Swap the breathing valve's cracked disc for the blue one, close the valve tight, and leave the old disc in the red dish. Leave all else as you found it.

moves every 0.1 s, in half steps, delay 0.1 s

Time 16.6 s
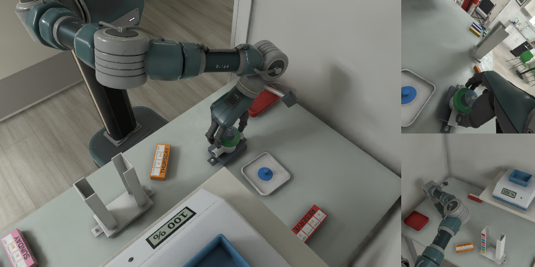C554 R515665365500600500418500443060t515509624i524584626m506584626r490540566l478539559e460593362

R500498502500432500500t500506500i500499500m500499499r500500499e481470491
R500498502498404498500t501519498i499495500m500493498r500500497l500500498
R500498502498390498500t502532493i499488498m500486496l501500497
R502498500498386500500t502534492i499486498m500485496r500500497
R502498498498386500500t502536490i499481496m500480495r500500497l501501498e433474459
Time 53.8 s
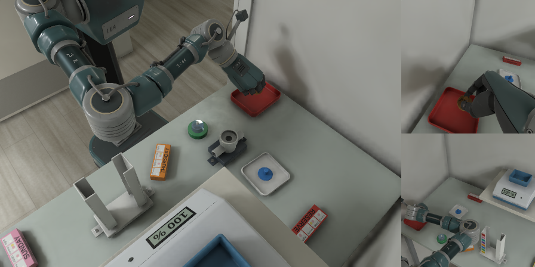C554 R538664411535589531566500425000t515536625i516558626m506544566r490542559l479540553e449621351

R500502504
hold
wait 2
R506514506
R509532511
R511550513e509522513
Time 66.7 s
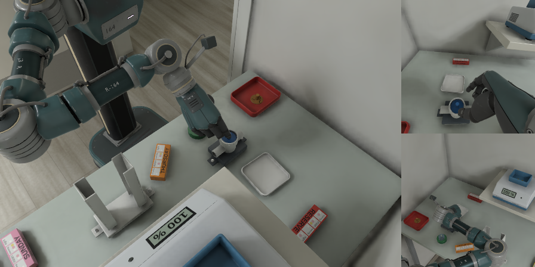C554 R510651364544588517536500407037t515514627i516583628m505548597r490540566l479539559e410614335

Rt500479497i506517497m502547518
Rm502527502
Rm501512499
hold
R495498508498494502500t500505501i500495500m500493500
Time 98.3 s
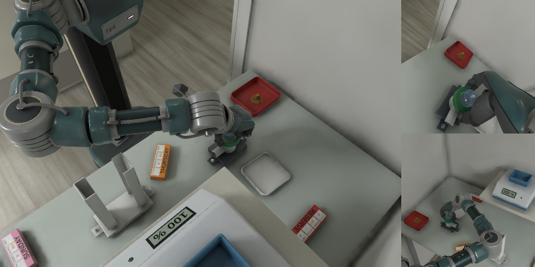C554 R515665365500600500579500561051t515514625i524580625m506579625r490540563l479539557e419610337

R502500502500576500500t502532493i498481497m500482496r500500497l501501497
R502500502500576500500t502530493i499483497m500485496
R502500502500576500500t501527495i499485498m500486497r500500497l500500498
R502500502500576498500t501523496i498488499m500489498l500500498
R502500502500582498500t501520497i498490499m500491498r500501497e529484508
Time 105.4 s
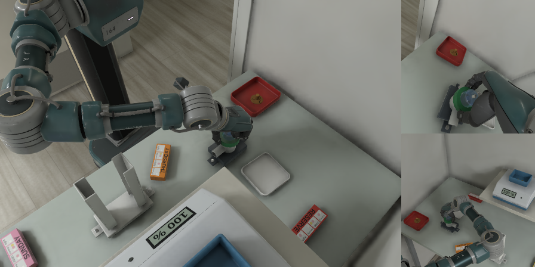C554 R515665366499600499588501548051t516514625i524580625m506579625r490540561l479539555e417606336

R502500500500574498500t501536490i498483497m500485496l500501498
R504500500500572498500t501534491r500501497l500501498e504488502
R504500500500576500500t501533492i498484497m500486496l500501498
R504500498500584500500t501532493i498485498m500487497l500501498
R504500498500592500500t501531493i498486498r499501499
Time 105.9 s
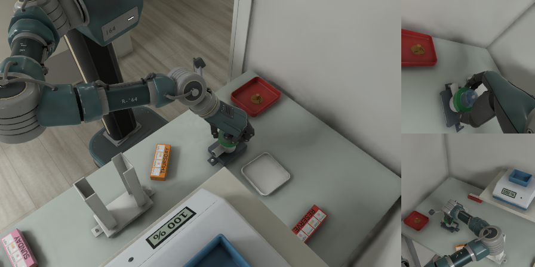C554 R515665366500600500599501484051t515513624i524579625m507579625r490541558l479541552e416598337

R504500498500598500500t502530493m499488497l500501499
R504500500498602500500t502530494i498487498r500501499
R502500500498606500500m500489498r500501499e588500532
R502500500500606500500
R502500500500604502500e587506542
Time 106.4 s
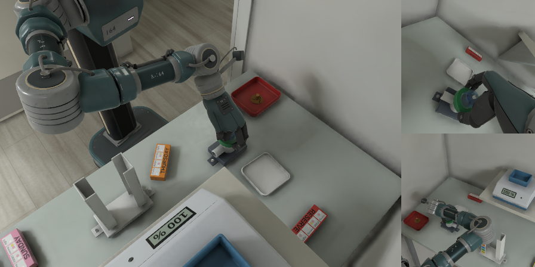C554 R515665366501600500552500414052t514512624i524578625m506579625r490542556l478542551e432599341

R500500500500602502500
R500500502500596502500t506531494i499488498r500501499e573488547
R500500502500586502500e563462551
R500500504500572502500e553468546
R500500504502560502500t509531493m499488497
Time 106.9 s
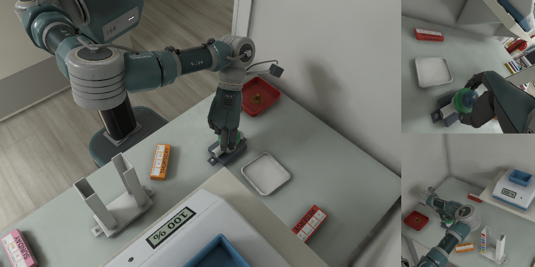C554 R516665365501600499473500404051t511513624i524578625m507579625r490543556l478542551e450596352

R498500502502552502500
R498500504502546502500t512530494m499487497e526502522
R498500504502540502500e526486526
R498500506502532502500t514530494i497488498m499486497e519484521
R498500506502520502500
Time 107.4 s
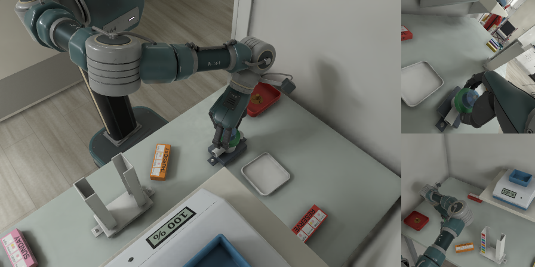C554 R516665364500600499438499421051t509514624i525578625m508581625r490543556l478542551e457594358

Rt516529494
hold
Rt517529494
R496500506502510500500t516529494i496488498
R496500506502522500500t516529494m497486497
R495500508502532500500e515498515
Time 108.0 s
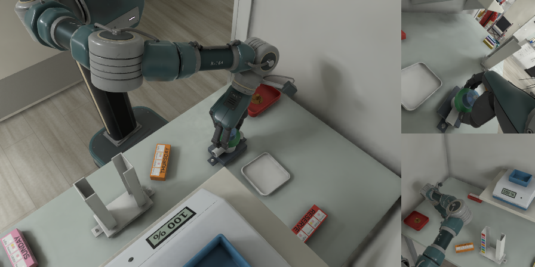C554 R516665364500600499434500425051t513513624i525578625m508581625r490543556l478542551e458593360

R495500508502536502500e517494519
R495500508502532502500t515531493m498485496e515502515
hold
R495500510
Rt502525494i497489498m499484496
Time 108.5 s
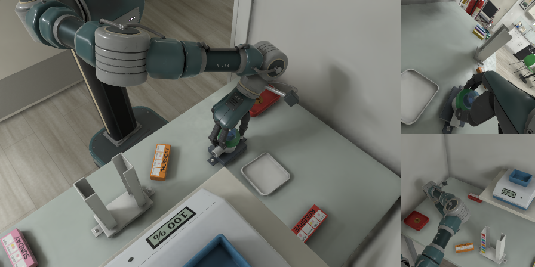C554 R516665363500600499420500440047t523517624i524576625m506581625r490543556l478542551e460592362

Rt500524495m499485497
Rt500514497i498494499m499491498
Rt500503500i500499500m500498500
R493500514502502502500t501499500i500501500m500501500
R495500514502500502500t501499500i500502500m500501500
R497500510t500499500i499501500m500502500
R500500506502498500500t499499500i499501500m500503500
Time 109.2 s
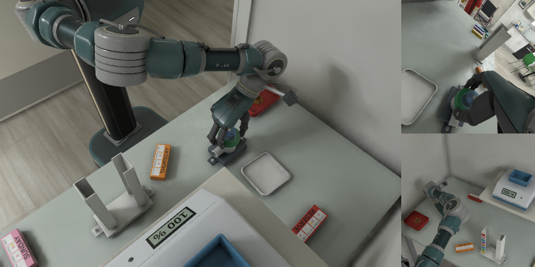C554 R515665364500600499419499441052t526514624i525579625m506582625r490543556l478542551e460592362

R500492504t496492500i499506500m500507500r500498502l500499502
R500470504502500500500t492486500i499513500m500512500r500499504l500499503
R498444506498498498500t492484500i499518500m500516500r500497505l501498506e493454510
R496418506493488491500t494488500i500513500r500499506l500499504e481424511
R487406511485474485500i500505500m500505500l500500503e462414503
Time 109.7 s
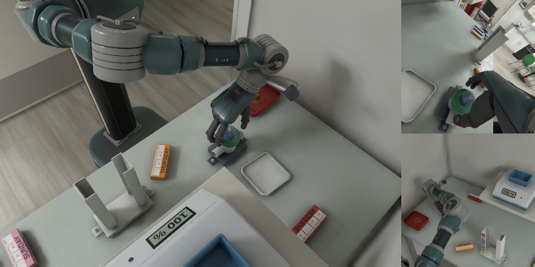C554 R515660365501600500420500440078t519501625i524593626m507595626r490541559l478540554e459588363

R471412518478460476500m500499500r500500504l500500502
R454426525472450472500t499500500r500500502
R438440532470446470500r500500502
R433454533474448474500l501500501
R442466530479460478500r500500501
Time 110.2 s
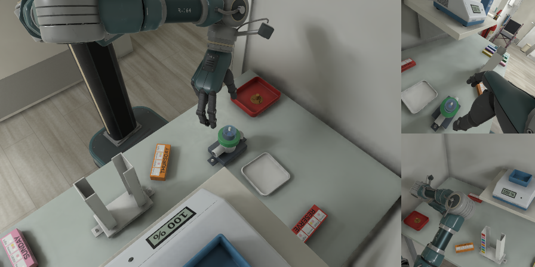C554 R508639369524596485446500416089t516495625i524598626m506599625r490540565l478540558e443567360

R460480521487474487500
R483492513492488495500l500499501
R496498506498496500500
hold
hold
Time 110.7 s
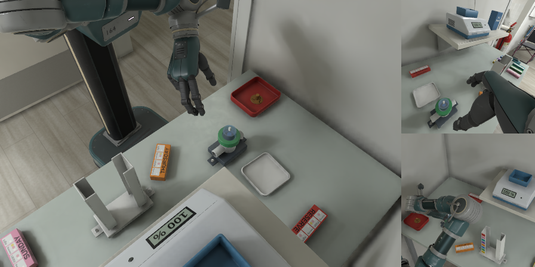C554 R499634373538591481465495406089t515495625i524598626m506599625r490540566l479539559e432561358

hold
hold
hold
hold
hold
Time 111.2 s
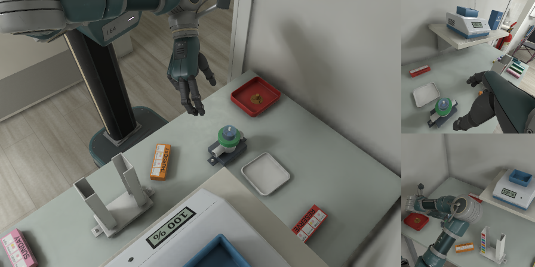C554 R499634373538591482465496406089t515495625i524598626m506599625r490540566l479539559e432561358

hold
hold
hold
hold
hold
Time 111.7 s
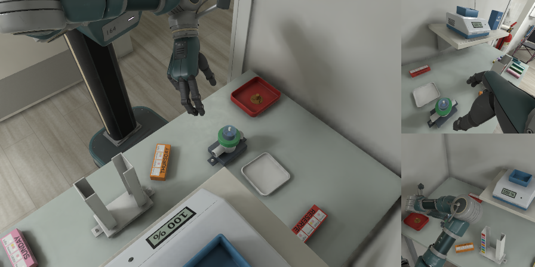C554 R499634373538591482465496406089t515495625i524598626m506599625r490540566l479539559e432561358

done
